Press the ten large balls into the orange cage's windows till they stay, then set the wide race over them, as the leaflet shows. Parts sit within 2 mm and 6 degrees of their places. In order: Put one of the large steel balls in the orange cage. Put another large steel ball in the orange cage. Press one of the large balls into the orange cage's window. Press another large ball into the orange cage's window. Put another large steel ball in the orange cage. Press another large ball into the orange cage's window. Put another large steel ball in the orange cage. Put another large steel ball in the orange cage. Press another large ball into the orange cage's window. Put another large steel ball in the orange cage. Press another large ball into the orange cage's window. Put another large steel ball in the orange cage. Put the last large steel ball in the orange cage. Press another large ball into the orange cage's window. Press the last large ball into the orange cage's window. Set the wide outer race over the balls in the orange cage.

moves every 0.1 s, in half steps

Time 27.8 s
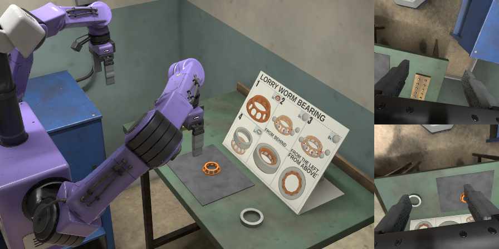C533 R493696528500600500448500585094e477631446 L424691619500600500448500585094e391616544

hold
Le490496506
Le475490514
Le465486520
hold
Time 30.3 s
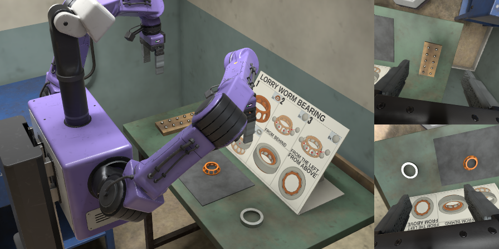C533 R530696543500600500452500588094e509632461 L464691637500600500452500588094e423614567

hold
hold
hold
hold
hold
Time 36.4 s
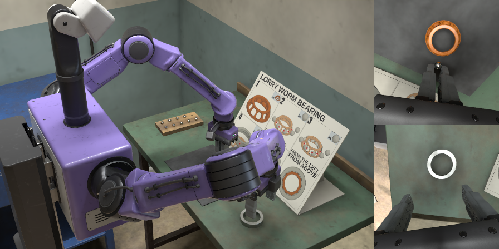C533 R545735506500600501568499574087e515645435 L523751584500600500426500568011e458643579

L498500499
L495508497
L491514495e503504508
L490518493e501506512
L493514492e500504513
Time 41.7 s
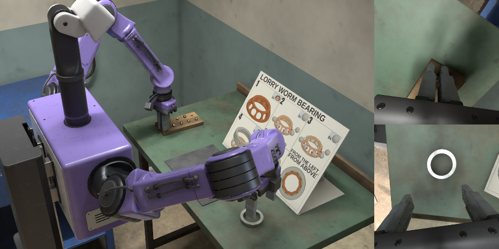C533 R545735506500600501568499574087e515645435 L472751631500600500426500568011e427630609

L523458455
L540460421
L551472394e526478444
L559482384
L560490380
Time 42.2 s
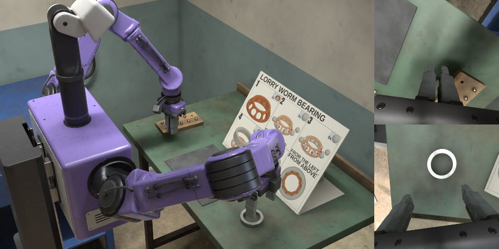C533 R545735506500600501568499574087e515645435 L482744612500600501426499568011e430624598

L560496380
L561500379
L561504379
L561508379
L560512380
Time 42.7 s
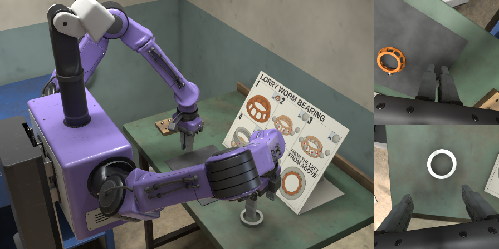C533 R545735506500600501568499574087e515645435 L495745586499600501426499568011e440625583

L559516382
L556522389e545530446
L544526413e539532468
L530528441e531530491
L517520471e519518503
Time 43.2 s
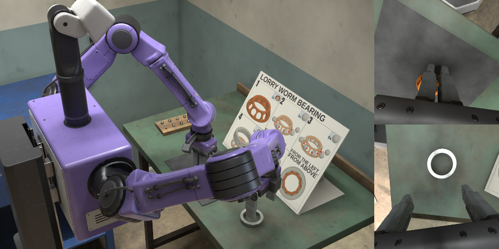C533 R545735506500600501568499574087e515645435 L505750566499600501426499568011e450631572

hold
hold
hold
hold
L503508504
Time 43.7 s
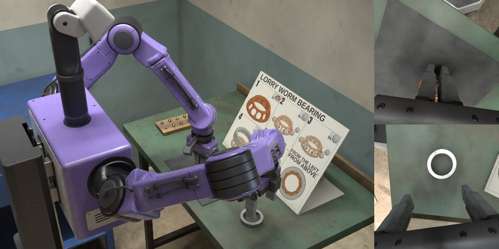C533 R545735506500600501568499574087e515645435 L505751565500600500426500568011e451632573

L505516507
L506520510
L508516511
L507512508
L505508507
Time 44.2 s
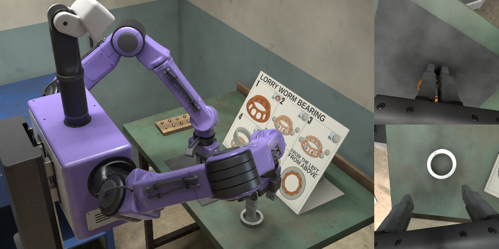C533 R545735506500600501568499574087e515645435 L507754567500600500426500568011e453635574

hold
hold
hold
L502500501500500500521
hold
hold
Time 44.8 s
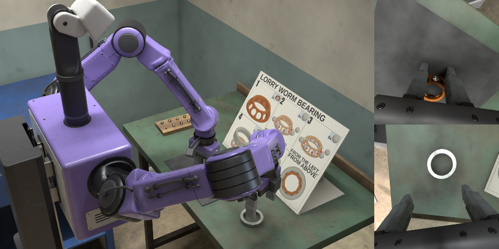C533 R545735506500600501568499574087e515645435 L507754567500600500426500568032e454635574

hold
R499500502 L500498500
R494500512 L499482502
R488502528 L498466508
R475506554 L498454539500506500500
R466508577 L497456577500512500500
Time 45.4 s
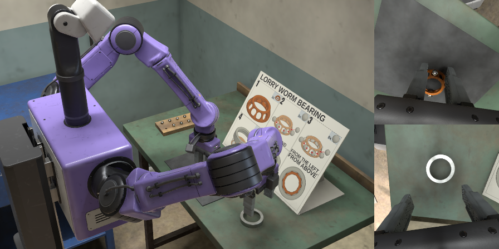C533 R543735510500600501568499574087e516644439 L507750569500600500427500568032e451633575

R456512596 L498466611500518500500
R455512607 L497478626499520502500
R451516610500500500500 L497488631499522502500
R451516610 L498492629500522500500
R451518610e502508606 L498494629500522500500
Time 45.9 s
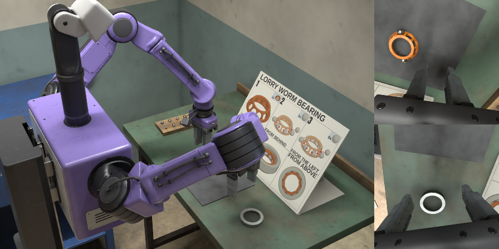C533 R533738532500600500568500574087e520645459 L507745595500600500438500579032e445632592

R451518610 L498496629500522500500
R451518610 L497500631500522500500
R451520610 L497502631503522499500e479536572
R453524611 L497504631503520499500
R453528606 L498508629502520501500
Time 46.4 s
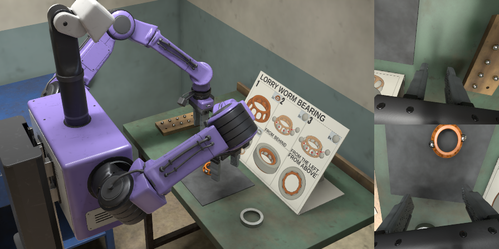C533 R522743556500600500568500574087e518649482 L506744624500600500452500588032e440639609

R456534601 L497512626500520500500
R461536590 L499518618500518500500
R473538567 L498522593501512498500
R484532541 L500524563503506499500
R494520517 L501518530
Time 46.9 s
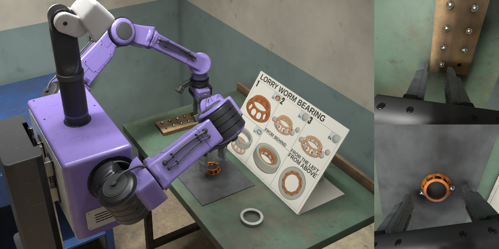C533 R514751574500600500568500574087e514658499 L505749647500600499463501593032e439650619

hold
hold
hold
R500500500
R500504500500500500495 L500502500500502500495
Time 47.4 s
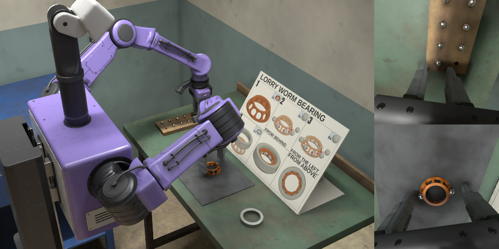C533 R514752575500600500568500574087e514659500 L506750649500600500463500593032e440652619

R500516500 L500512500
R499526497500500500495 L501520498500502500495
R498524499 L500520500
R500514500500500500495 L500512500500500500495
Re495496506 L500502500
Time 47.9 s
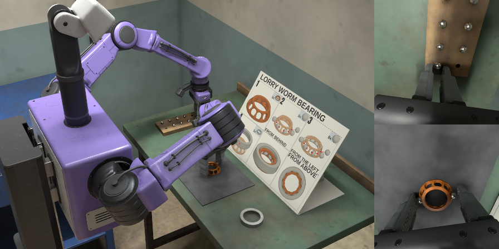C533 R514756575500600500568500574072e514661500 L506753649500600500464500593017e441653620

R500502500500500500495 L498498499500500500495
hold
R498502499500500500495 L500500500500500500496
R501502498
R501502498500500500495
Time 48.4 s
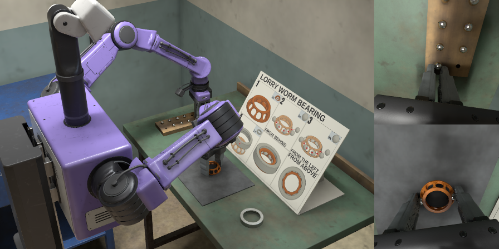C533 R514756575500600500567500574063e514660501 L506753649500600500464500593011e441653620

hold
R500500500500500500495 L499498497500500500497
hold
R500498500500500500495 L500500500
hold
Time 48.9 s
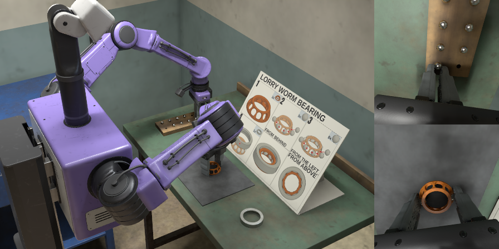C533 R514756575500600500567500574060e514660501 L506753648500600500464500593011e441653620

L500500500
R498500499500500500527
L498492499
L501484498
R500500500 L504474488
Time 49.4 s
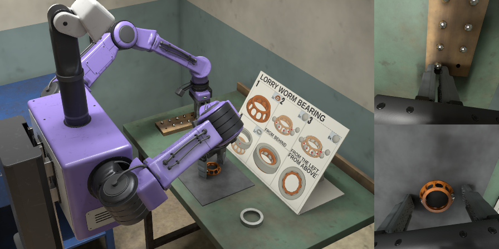C533 R514756575500600500567500574087e514660501 L506752649500600500464500593011e440653620

R500496500 L509468473
R501482498 L516468441500504500500
R504462493500502500500 L524468412500506500500
R516448463500506500500 L531476386500508500500e515466461
R532442429500512500500 L536482375500510500500
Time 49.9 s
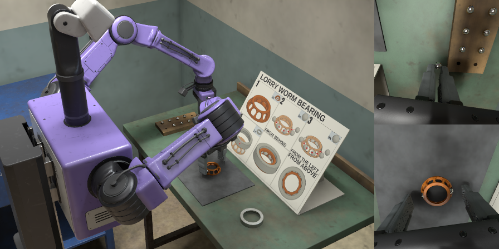C533 R515751573500600500568500573087e514657499 L509745635500600500466500594011e441646614

R546448396500522500500 L538490371500510500500
R551456380499532502500 L538494371499510502500
R555466373499538502500 L537498373497508501500
R556470371499538502500 L537502373498510499500
R556474371498538499500e502466385 L537508373498510499500
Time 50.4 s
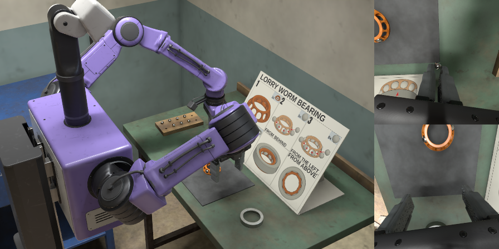C533 R526741549500600501583500556087e519647474 L518744607499600500473500596011e449642602

R557476370498538499500e495470385 L536512375500510500500
R557478370497540501500e489478389 L535516377500508500500
R557480370497538501500e485488387 L534520385500508500500
R555484373497536501500e481494392 L526526408498506499500
R551486380497532501500e476498401 L517528439
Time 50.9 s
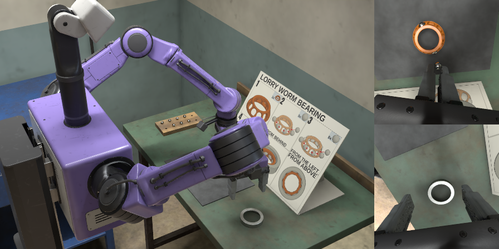C533 R538737520500600501595500530087e517642449 L526748581499600500480499598011e457645588

R541488404498524499500 L508520471
R529492429
R517496462
R508498484497502501500
hold
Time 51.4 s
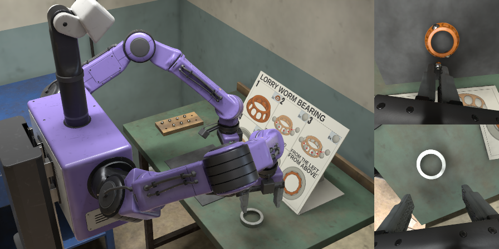C533 R545735506500600501598500520087e514643437 L527750577500600500480500598011e459647587

R500500500
hold
L498500499
L498508499
L496516498
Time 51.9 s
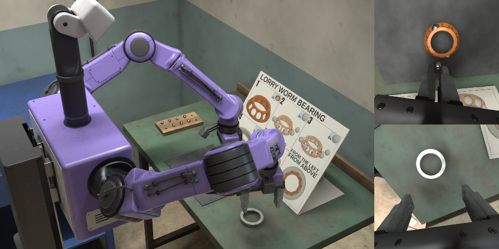C533 R545735506500600500598500520087e514643437 L526751577500600500480500598011e459647587

L492520498
L489516499
L487512498
L489508499
hold
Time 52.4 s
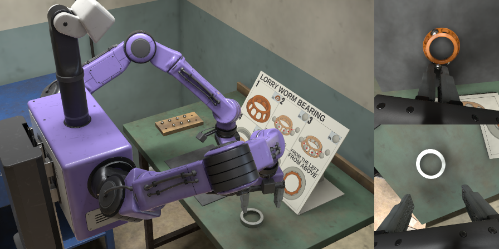C533 R545735506500600500598500520087e514643437 L524754577500600500480500598011e459647587

hold
hold
L500500500502500501521
hold
hold
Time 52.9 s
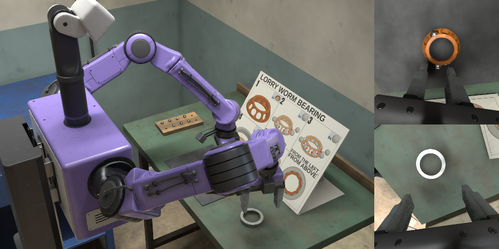C533 R545735506500600500598500520087e514643437 L524754577499600500480500598032e459647586

hold
L500496500
L497482501
L492464507
L469454534
L444456562e447450547
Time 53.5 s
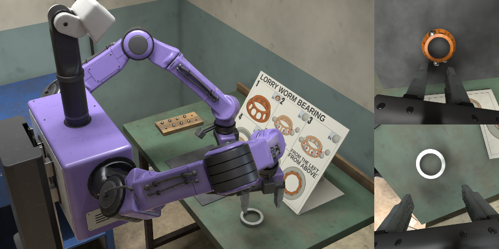C533 R545735506500600500598500520087e514643437 L523750578500600501480499598032e457644587

L422466588
L413478597
L408486602
L408492602
L408494602
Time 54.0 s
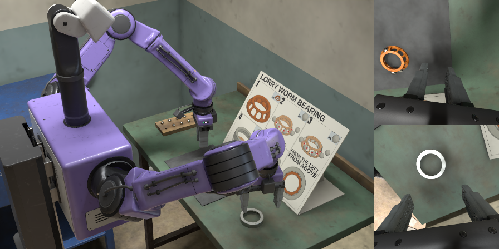C533 R545735506500600500598500520087e514643437 L505744599500600500480500598032e442634600

L408498602
L408500602500500500500e422488557
L407504603e422494557
L408506602e421500554
L408508602e425504547
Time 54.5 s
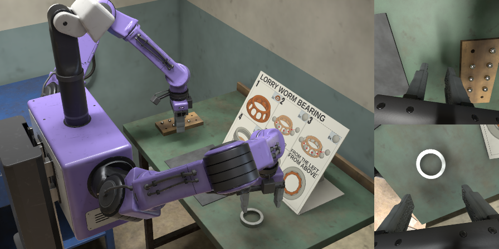C533 R545735506500600500598500520087e514643437 L485744621501600500480500598032e424631612

L409512600e427510542
L415518594e435514539
L431524575e455518531
L452526554e475516523
L474520529e492512512
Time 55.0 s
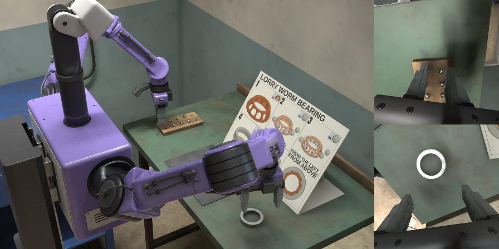C533 R544735506500600500598500520087e514643437 L468748639501600500480501598032e411634621

Le500506504
hold
hold
hold
L500512500500500500495
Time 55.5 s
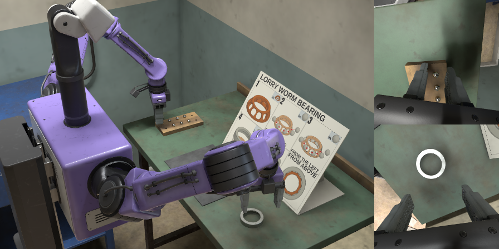C533 R545735506500600500598500520087e514643437 L467749641500600500480500598032e411635621

L502522501
L502522501500500500495
hold
L500502500500500500495
hold
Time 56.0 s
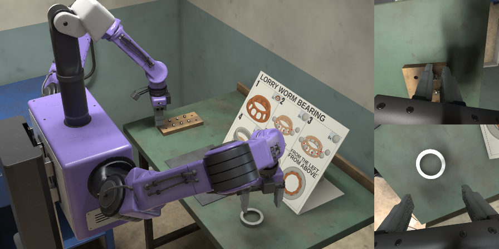C533 R545735506500600500598500520087e514643437 L467753641500600500480500598017e413636622

L498498499500500500495
L500500500
L500500500500500500496
hold
hold
L501484498
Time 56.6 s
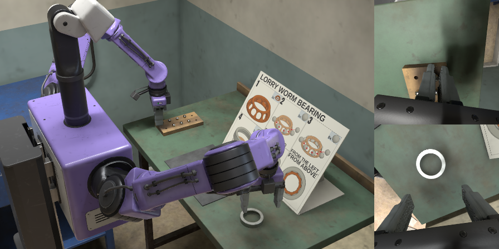C533 R545735506500600500598500520087e514643437 L467753641500600500480500598011e413636622

L505470489500500500497
L519460463
L534462432
L547470407e534470459
L552478396e542474456
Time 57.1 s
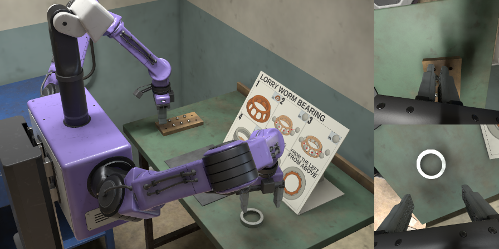C533 R544735506500600500598500520087e514643437 L472746631500600500480500598011e415631616

L555486391e549480455
L553492390e556484452
L553496390e558490451
L553502390e559494449
L556504389e560498447
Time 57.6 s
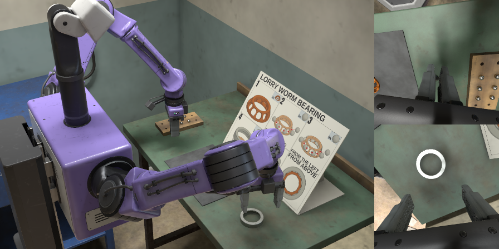C533 R545735506500600500598500520087e514643437 L484744607499600501480499598011e427627605

L556506389e561502446
L556508389e559506445
L555512391e560512443
L553516395e558518442
L550520402e555522445
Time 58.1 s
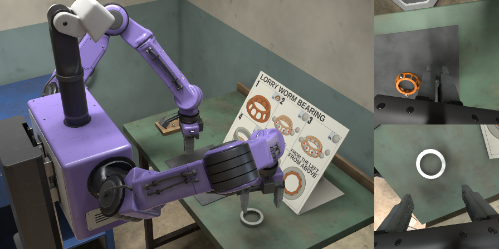C533 R545735506500600500598500520087e514643437 L496746583499600501480499598011e441629592

L539524423e546522458
L526526448
L513518475
hold
hold
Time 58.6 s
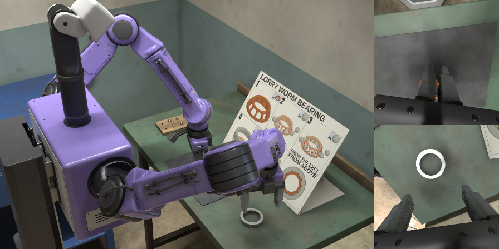C533 R545735506500600500598500520087e514643437 L502750572500600500480500598011e448632586

hold
hold
L504510502
L507518504
L511522505
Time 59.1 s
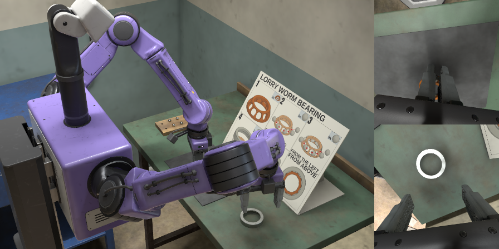C533 R545735506500600500598500520087e514643437 L502752572500600500480500598011e449633586

L513516505
L512510504
L508508502
hold
L503502499
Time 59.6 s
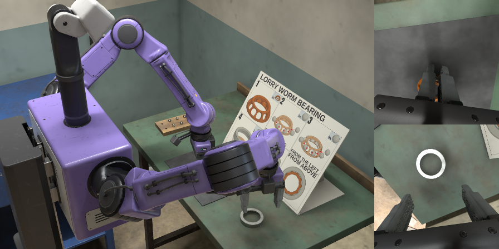C533 R545735506500600500598500520087e514643437 L504754573500600500480500598011e451636586

hold
hold
hold
L500500500
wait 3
L500500500500500500521
hold
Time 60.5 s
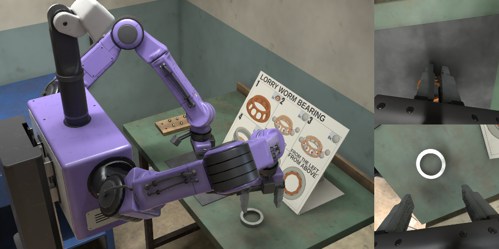C533 R545735506500600500598500520087e514643437 L504754573500600500480500598029e451636586

hold
hold
R497500505 L500494500
R490502520 L499478502
R480504544 L499462515500502500500
R468508573 L496454552500510500500
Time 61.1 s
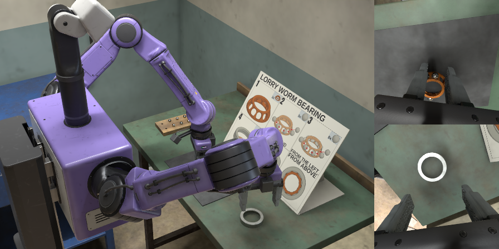C533 R543735509500600500598500520087e515642440 L504751573500600500481500598032e449634586

R457510599 L493458590500516500500
R450514616 L492468619500522500500
R446516625 L489480629500524500500
R446518625 L490488631500526500500
R446520625e502512615 L488494631500526500500e461524581
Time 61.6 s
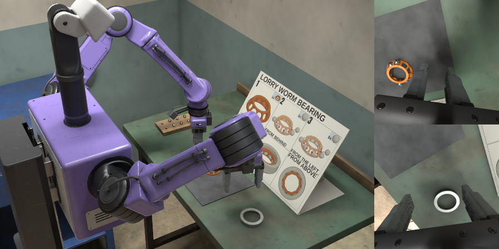C533 R533738533500600499598500520087e519643461 L502744597500600500496500600032e440633602

R447522623 L488498631502524501500e463532578
R447524623 L490500631502524501500
R446526625 L490504631502524501500
R448530621 L491508630500526500500
R450536616 L489514624500524500500
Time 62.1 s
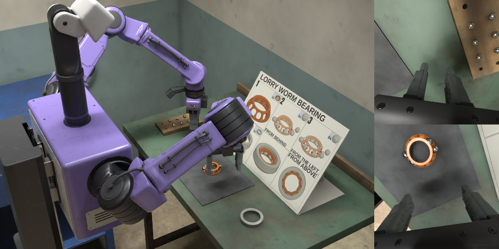C533 R521744560500600499598501520087e517649487 L500745626500600500516500599032e432641617

R457540599503500499500 L491520612500520500500
R468540571 L493524584503512499500
R483534543 L495524554503506499500
R494520517 L499516524
hold
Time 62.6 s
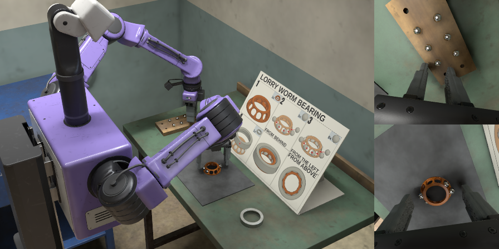C533 R514752575500600499598500520087e513658501 L498749643500600500525500597032e430649624

R500500500 L501500498
hold
hold
R500514500500500500495 L500512500500500500495
R501526498e498508508 L501522498
